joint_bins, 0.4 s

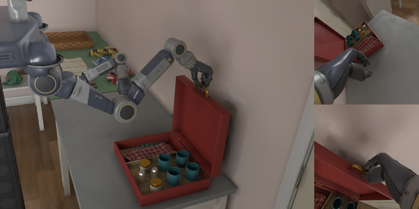R joints 5 65 -10 67 6 -84 6, 708 -186 402, 18 -1 -98, 98 0 18, 0, tips 15 38 124, 24 53 126, 6 52 126, -10 43 56, -22 42 51. L joints 10 31 0 79 39 -111 -85, 478 166 167, 0 0 -100, 0 100 0, 18, tips 15 -30 124, 23 -63 125, 6 -64 125, -10 -40 66, -21 -39 60. Torso joints 684. Base. Camera 25 -1226 952, 37 80 -47, 92 -39 5

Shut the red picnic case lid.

130 116 128 153 128 121 127 0 128 128 128 128 128 128 128 128 128 128 128 128 128 128 128 128 128 128 128 128 128 128 48 128 128 128 128 128 128 128 128 128 128 128 128 128 128 128 128 128 128 128
